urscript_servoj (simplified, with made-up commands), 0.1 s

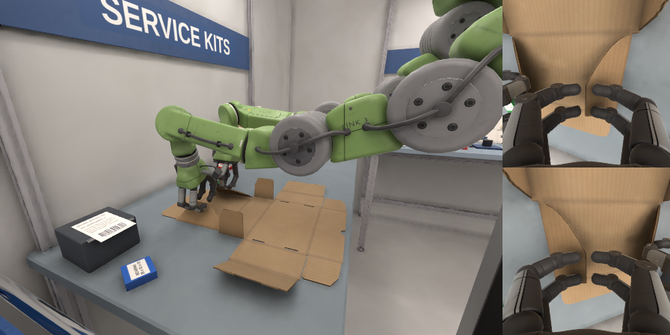R joints -6 37 22 40 158 116 58, 655 -59 900, 2 30 -96, -2 96 30, 12, tips 18 -14 130, 18 14 131, -18 15 131, -18 -14 131. L joints -7 36 21 41 158 117 60, 654 58 900, 3 -30 -95, -1 95 -30, 13, tips 19 15 130, 18 -15 131, -18 -15 131, -18 14 131. Torso joints 738. Base. Camera 266 547 1207, 40 -86 -31, -91 -42 -2
right: servoj([-0.1131, 0.6441, 0.3802, 0.6902, 2.7614, 2.0273, 1.0191])
right: rq_move(230)
right: set_thumb([0.018, -0.014, 0.130])
right: set_index([0.018, 0.014, 0.131])
right: set_middle([-0.018, 0.015, 0.131])
right: set_ring([-0.018, -0.014, 0.131])
left: servoj([-0.1146, 0.6315, 0.3739, 0.7234, 2.7579, 2.0370, 1.0538])
left: rq_move(228)
left: set_thumb([0.019, 0.015, 0.130])
left: set_index([0.018, -0.015, 0.131])
left: set_middle([-0.018, -0.015, 0.131])
left: set_ring([-0.018, 0.014, 0.131])
set_torso([0.738])
set_base([0.000, 0.000, 0.0000])

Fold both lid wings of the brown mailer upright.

right: servoj([-0.1446, 0.6917, 0.3186, 0.6374, 2.7363, 1.9690, 1.0659])
right: rq_move(228)
right: set_thumb([0.018, -0.015, 0.131])
right: set_index([0.018, 0.015, 0.130])
left: servoj([-0.1510, 0.6697, 0.3185, 0.6777, 2.7277, 1.9760, 1.1047])
left: set_thumb([0.019, 0.014, 0.130])
left: set_ring([-0.018, 0.015, 0.131])
set_base([0.000, 0.000, -0.0003])
